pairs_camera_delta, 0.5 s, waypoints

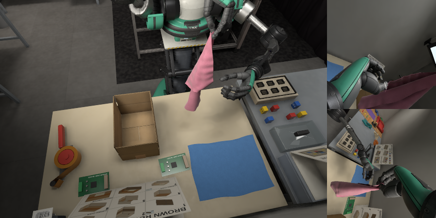R 144 -226 536, -6 78 63, 98 15 -9, 0, tips 15 51 120, 25 54 124, 5 55 125, -12 50 122, -28 52 110. L 221 -91 657, -99 3 -12, -9 -85 51, 25, tips 15 -27 124, 21 -67 126, 4 -66 125, -12 -67 121, -27 -70 109. Base. Camera 1711, 0 -51 -86

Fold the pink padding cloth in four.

R: position x=+0 y=+0 z=+0 thumb thumb_x=+5 thumb_y=+26 thumb_z=-17 index index_x=-5 index_y=-18 index_z=-9 middle middle_x=+0 middle_y=-9 middle_z=-5 ring ring_x=+0 ring_y=+0 ring_z=+0 little little_x=+0 little_y=+0 little_z=+0 | L: position x=-9 y=-1 z=-3 grip=-1 thumb thumb_x=+0 thumb_y=+0 thumb_z=+0 index index_x=+0 index_y=+0 index_z=+0 middle middle_x=+0 middle_y=+0 middle_z=+0 ring ring_x=+0 ring_y=+0 ring_z=+0 little little_x=+0 little_y=+0 little_z=+0 | base forward=+0 left=+0 turn_left=+0.0
